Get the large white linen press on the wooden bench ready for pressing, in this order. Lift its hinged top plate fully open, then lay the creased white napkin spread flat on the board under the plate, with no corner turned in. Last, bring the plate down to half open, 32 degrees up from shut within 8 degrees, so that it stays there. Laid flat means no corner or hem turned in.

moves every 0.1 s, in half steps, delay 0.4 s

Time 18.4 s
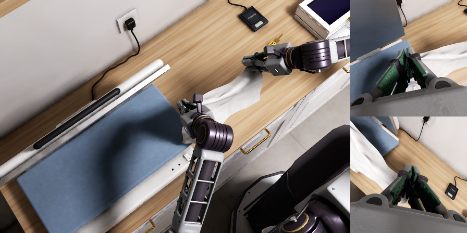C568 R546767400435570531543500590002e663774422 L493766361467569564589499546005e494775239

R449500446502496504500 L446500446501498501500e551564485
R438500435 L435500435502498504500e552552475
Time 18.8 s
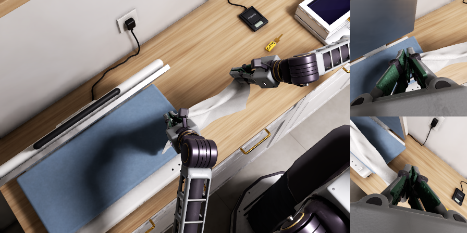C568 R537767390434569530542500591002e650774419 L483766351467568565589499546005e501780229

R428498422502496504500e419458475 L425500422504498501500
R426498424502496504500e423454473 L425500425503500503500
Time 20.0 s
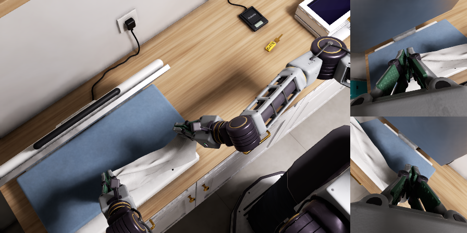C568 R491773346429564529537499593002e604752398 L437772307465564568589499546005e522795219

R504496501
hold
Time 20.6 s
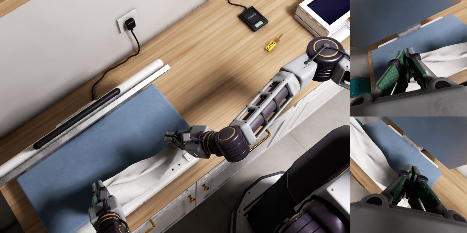C568 R486776343429564528537500593002e600749395 L432775303465564568589500546005e522796219

hold
hold
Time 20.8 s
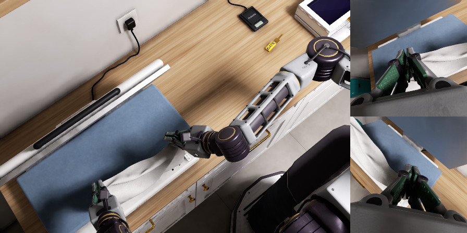C568 R486776343429564528537500593002e600749395 L432775303465564568589500546005e522796219

hold
hold
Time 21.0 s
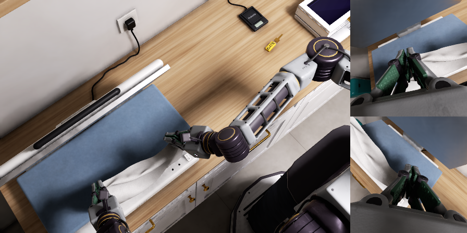C568 R486776342429564528537500593002e601749395 L432775303465564568589500546005e522796219

hold
hold
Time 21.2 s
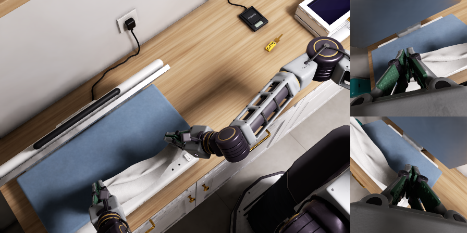C568 R487776343429564528537500593002e601749395 L433775303465564568589500546005e522796219

hold
hold
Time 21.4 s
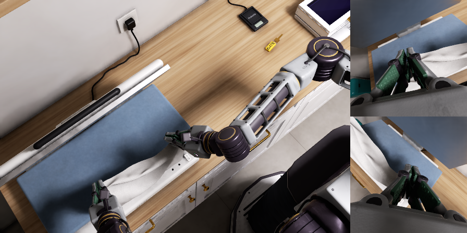C568 R486776343429565528537500593002e601749395 L433775303465564568589500546005e522796219

hold
hold
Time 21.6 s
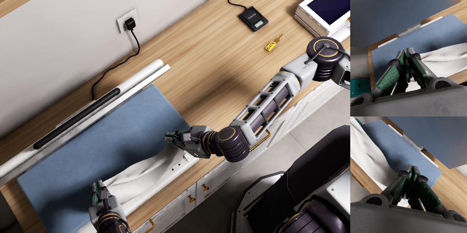C568 R486776343429565528537500593002e601749395 L433775303465564568589500546005e522796219

R493510513 L493510513
R481528529501500501500 L481526529501500501500
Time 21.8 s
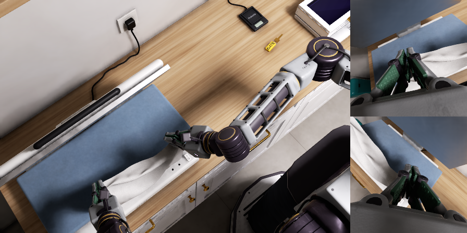C568 R486776343429565528537500593002e601749395 L433775303465564568589500546005e522796219

R471544544500500503500 L470542543
R464550552502500504500 L464550552503500503500
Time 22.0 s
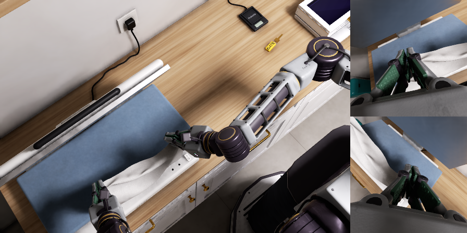C568 R486776343429565528537500593002e601749395 L433775303465564568589500546005e522796219

R462552557502500504500 L460552556504500504500
R459550558502498504500 L459550555506500503500e478506534
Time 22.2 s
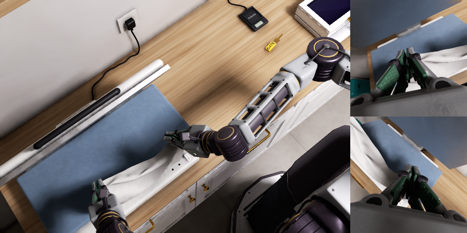C568 R484779345429564528537500593002e601750395 L430778306465564568589500546005e521796220

R457546559502498507500 L457546556506500503500e476508543
R458544562503500508500 L456544560507498504500
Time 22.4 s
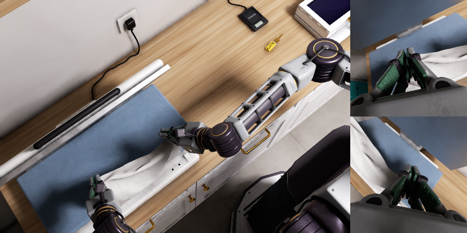C568 R480785351428564529537500593002e602752396 L426784312464563569589500546005e520796222

R456540563503500508500 L453540563507498504500
R456540563503498508500 L453540563507500504500
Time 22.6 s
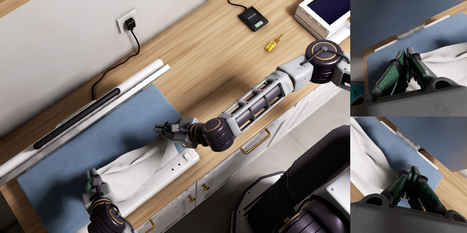C568 R475791358428563529537500593002e602754395 L421790318464562570589500546005e517796225

R456540563503498508500 L455538562506500506500
R459540560502500507500 L459540558506498506500e480508564
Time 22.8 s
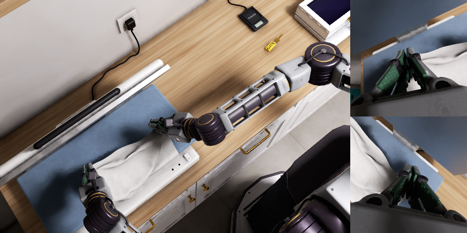C568 R470796364426560530537500593002e602757394 L416795325464560571589499546005e515797230

R469538547502500507500 L467538546504498504500
R478536534 L478538534503498503500
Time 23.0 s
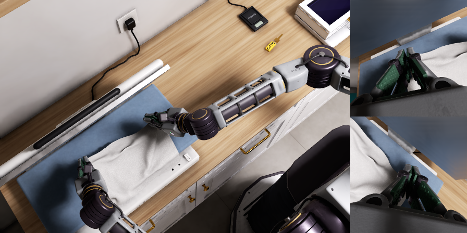C568 R464801371424558530537500593002e601759393 L410800332463558573589499546005e511797235

R486538523 L485538524
R492540514 L490540516501500501500
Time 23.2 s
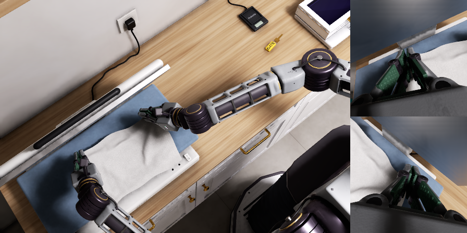C568 R459806378423556530537500593002e600760390 L405805339462556574589500546005e509797242

R497534509 L495534509
R500526506 L499526504
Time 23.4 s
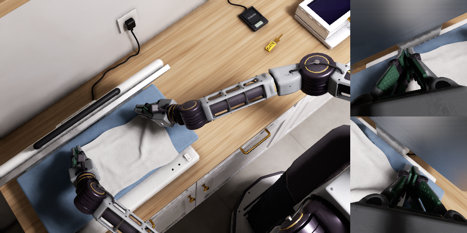C568 R456811383422555530537500593002e599762387 L402810343462555574589500546005e508798246

R503512500 L503512503
hold
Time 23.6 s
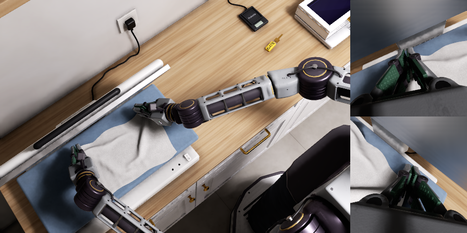C568 R455816384422555531537500593002e598764384 L401815345462555574589500546005e508798248

hold
hold
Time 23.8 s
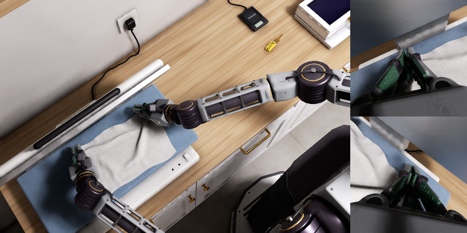C568 R454819385422555530536500593002e597765383 L400818345462555574589500546005e508799249

R506504506 L496500499
R509504511500500500511 L491502497500500500508
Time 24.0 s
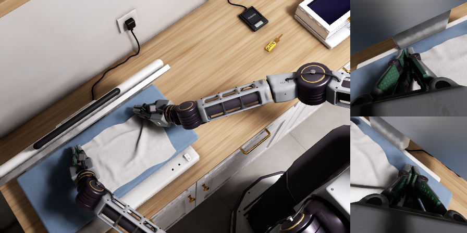C568 R454819385422554531536500593002e597765382 L400819345461555574589500546005e508799250

R513504515 L487502496500506500500
R513504518500498497521 L487502496500510500516
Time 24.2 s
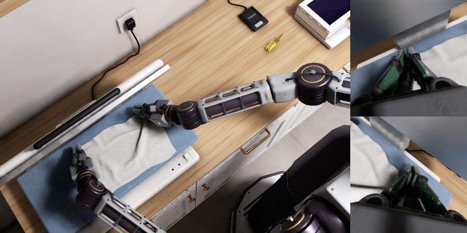C568 R454819385422554531536500593002e597765382 L400819345461555574589500546005e508799250

R510504515 L487502496500512500500
R512504514499498499517 L487502496500512500516
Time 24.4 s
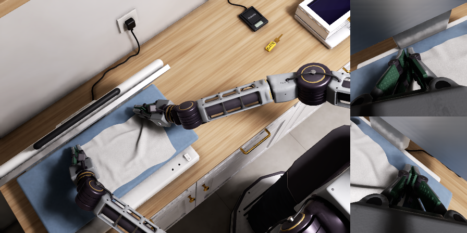C568 R455819385421554530536500593005e598766383 L399819345461554575589500546008e508798250

R510504513500498500500 L489502497500512500500
R509502511501498499500 L491500497499510501500
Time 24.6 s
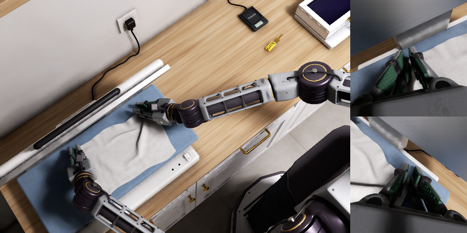C568 R456819387421554530535500594020e599766385 L398818345464554576590500543021e506797252

R511486500 L503482491497506500500
R520466491500500497511e508482521 L511462483497504500500
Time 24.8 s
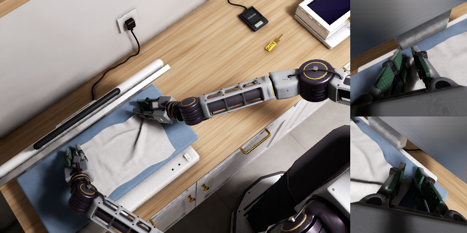C568 R456819389421554529535500594032e599766386 L396818344468554578592500538032e504795253

R538448481e519476541 L521446478495508509500
R560446477498500496517 L531446474489512514500
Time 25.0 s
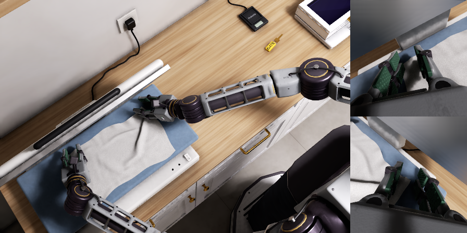C568 R457819389421554528534500594037e600766387 L395818344471554579594500535036e503794254

R579456490498500493500 L540446469485516519500e501490465
R589466502498500493520 L545444468482518522503e502488460
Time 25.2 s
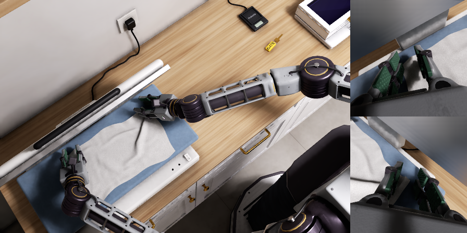C568 R458817389421555528534500594045e602764390 L395816343472555579594500533037e503793252

R592468516497502492500 L552436466481520523500e502482452
R590466525496502490523 L556428465482522522500e500476448
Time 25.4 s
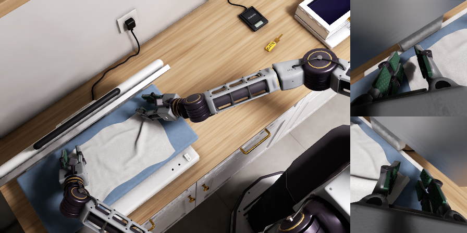C568 R464811387422556528534500594057e606762397 L398810340473557578595506529037e503792247

R584458533496502490500 L559420465482520522500e500472450
R580450541495502487526 L560416466482518519500e498470456
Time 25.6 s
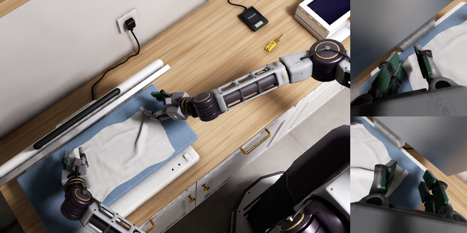C568 R473807387423557528534500594071e612760405 L403804336473559576596516522037e504791242

R575442546494502486500 L559412468483518517500e496470463
R568440548494502483511 L556410470483518517500e492468470
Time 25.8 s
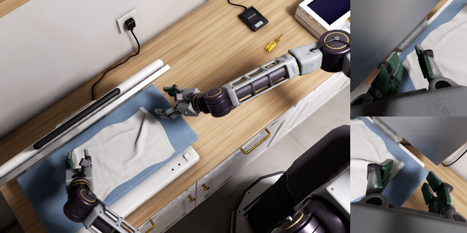C568 R483804389425560528535500594085e619758411 L409797332473562573596526513040e505789235

R565442548494502483500 L553408473483518517500
R565448542493504482500 L550406476483518517503
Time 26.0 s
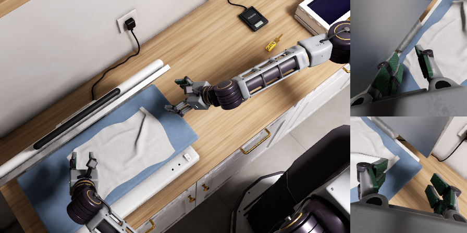C568 R492799394428564527535500594101e626755417 L415788329473565571594534505040e505786229

R556460534494504483500 L548404482485518519500
R542470523497502489500 L546400486486518517500
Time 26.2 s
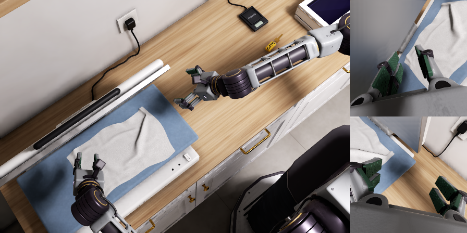C568 R499793399432568526536500593112e632750421 L421779325472568568592540497040e505783226

R523484511 L542398491483518517500
L538396495482518519500
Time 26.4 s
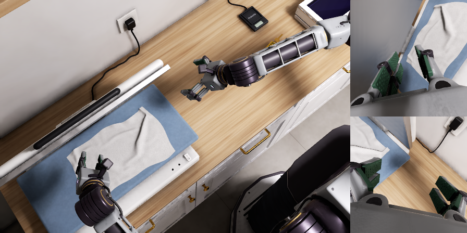C568 R506788404436573525537500593112e637746424 L426769323472570566588546489041e504779223

R503496500499500499500 L533400504483518520500
L526406514483518520500
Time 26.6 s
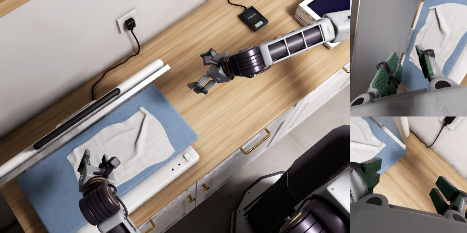C568 R510785406440576525538500592112e640744425 L431759321471571564584551480043e502774221

L517424519486516517503
L510444521490512513500
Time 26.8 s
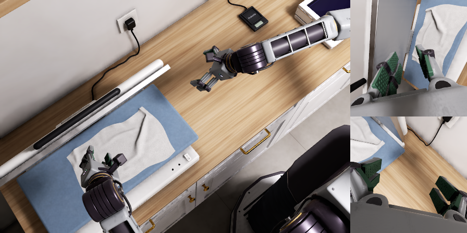C568 R511784407440576525538500592112e641744425 L435748321470574561578555471043e499766220

L506460520492510512500
L503462517493508510500
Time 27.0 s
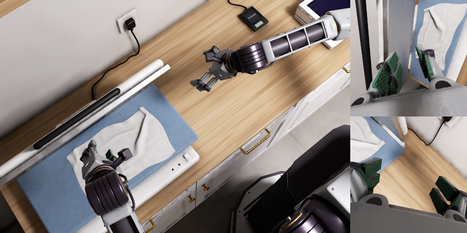C568 R511784407441577524538500592112e641744425 L438738323468575558572559463043e495756219

L500464520493508510500
L499468527492510512500
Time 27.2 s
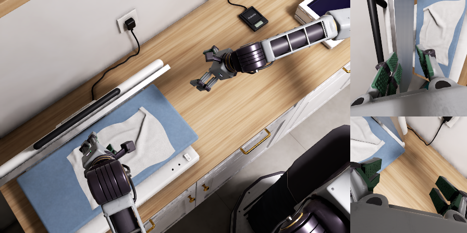C568 R511784407441577524538500592112e641744425 L439732325467576556567561457046e494745218

L498472534492510512500
L498472537492510512500e510408521
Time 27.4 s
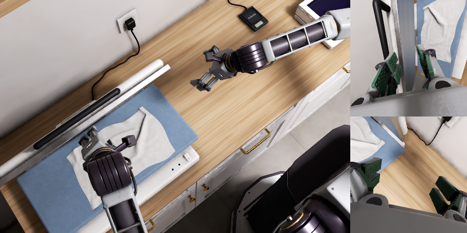C568 R511784407441577524538500592112e641744425 L439728327466577554563562453046e495736217

L497474538492510512500
R503498500 L494480538493510510500
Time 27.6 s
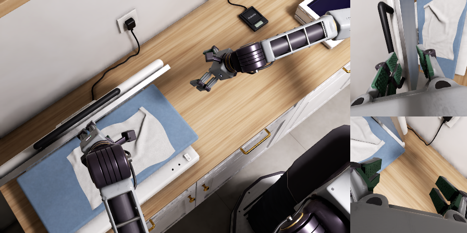C568 R511784407441577524538500592112e641744425 L438725330465577553559562448046e496723216

L494484530496508507500
L499490513499504504500
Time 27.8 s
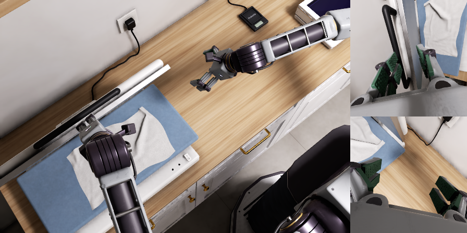C568 R511784407441577524538500592112e641744425 L437722334463578551554563444046e498712218

hold
hold
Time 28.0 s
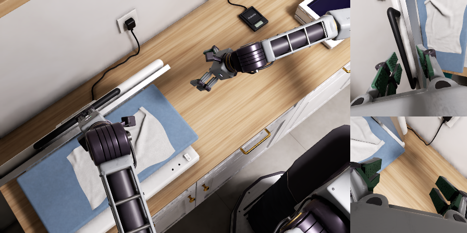C568 R511784407441577524538500592112e641744425 L436720338462578550550563440046e498705221

hold
hold
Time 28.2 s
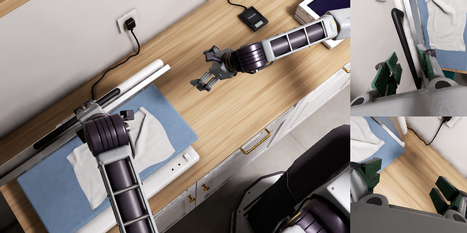C568 R511784407441577524538500592112e641744425 L435720340462578549548562438046e499702223

L504496501
R506498503 L507496501
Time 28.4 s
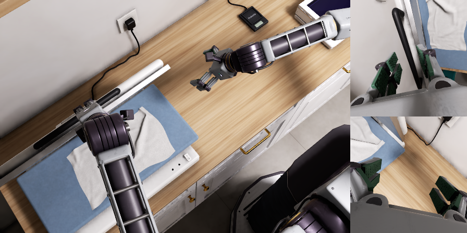C568 R511784407441577524538500592112e641744425 L436720340462578550548563438046e498703223

hold
R503496500
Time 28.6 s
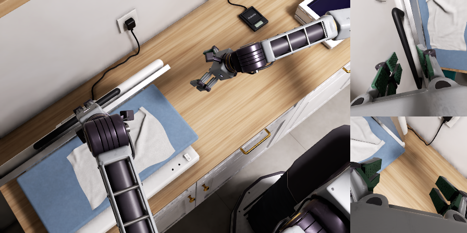C568 R511784407441577524538500592112e641744425 L436720340462578550548563439046e498703223

hold
hold
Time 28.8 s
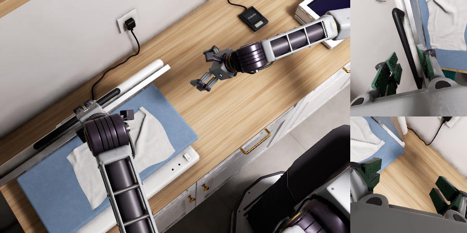C568 R511784407441577524538500592112e641744426 L436720340462578550548563439046e498703223

R486506489502500504476
R465518475503500508460
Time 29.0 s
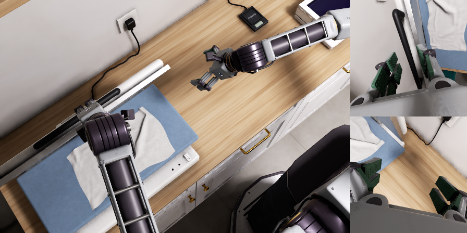C568 R511784407441577524538500592112e641744426 L436720340462578550547563439046e498703223

R445534459506500511460
R432542449506500514460
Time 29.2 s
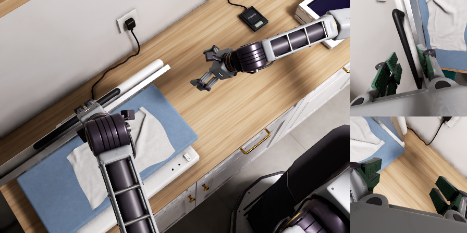C568 R511784407441577524538500592112e641744425 L436720340462578550548563439046e498703223

R431550442506498514500
R434552439506498514460e437534456
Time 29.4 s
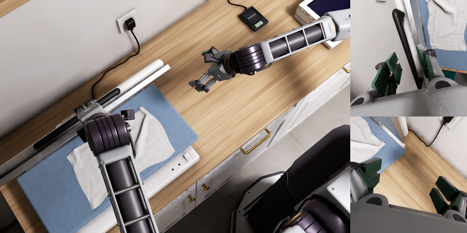C568 R507786405439575525538500593112e637746424 L436720340462578550547563439046e499703223

R432550438506498514460e432530449
R429546441505500513460
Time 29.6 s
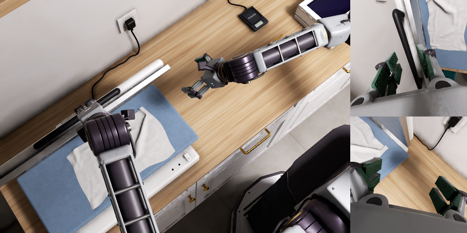C568 R499791400435571527538500592099e631749420 L436720340462578550548563439046e499703223

R421538449505500513460
R413530458505498513471
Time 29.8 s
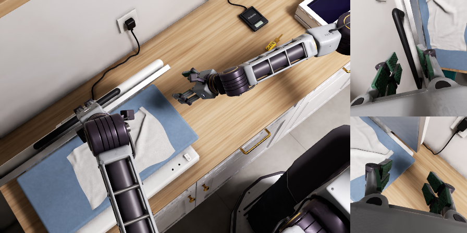C568 R491797393432568528537500593060e624753416 L436720340462578550548563439046e498703223

R416528475503498511500
R426530490503500508500
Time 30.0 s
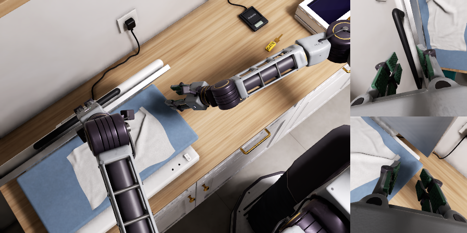C568 R483803387429564529537499593029e617756410 L436720340462578550548563439046e499702223

R455532501502500507500
R484534502
